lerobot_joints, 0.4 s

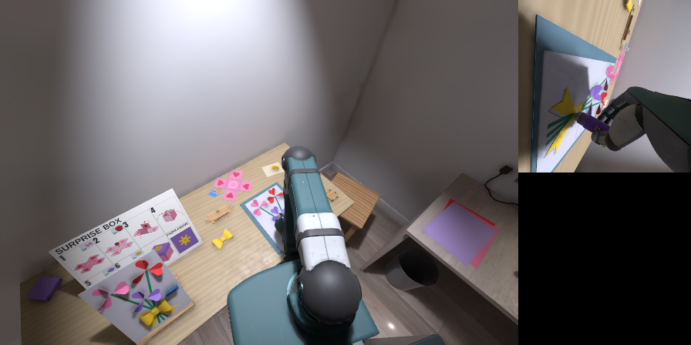R joints 13 86 130 -101 -73, 407 -111 57, 50 -71 -49, 80 60 -5, 19, tips 15 29 124, 20 62 125, 4 63 125. Torso joints 818. Base. Camera 13 152 962, 61 -17 -78, -28 -96 0
{"j1.pos": 13.4, "j2.pos": 85.7, "j3.pos": 130.4, "j4.pos": -101.2, "j5.pos": -73.3, "grip.pos": 20, "thumb_x.pos": 15.1, "thumb_y.pos": 28.7, "thumb_z.pos": 123.9, "index_x.pos": 20.2, "index_y.pos": 62.1, "index_z.pos": 125.3, "middle_x.pos": 3.6, "middle_y.pos": 62.9, "middle_z.pos": 125.1, "t1.pos": 817.9, "forward.pos": 0.0, "left.pos": 0.0, "turn_left.pos": 0.0}

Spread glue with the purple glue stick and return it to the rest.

{"j1.pos": 12.6, "j2.pos": 84.9, "j3.pos": 130.0, "j4.pos": -99.9, "j5.pos": -73.2, "grip.pos": 4, "thumb_x.pos": 17.9, "thumb_y.pos": 46.8, "thumb_z.pos": 118.1, "index_x.pos": 20.4, "index_y.pos": 49.0, "index_z.pos": 120.9, "middle_x.pos": 4.1, "middle_y.pos": 57.3, "middle_z.pos": 123.0, "t1.pos": 817.8, "forward.pos": 0.0, "left.pos": 0.0, "turn_left.pos": 0.0}
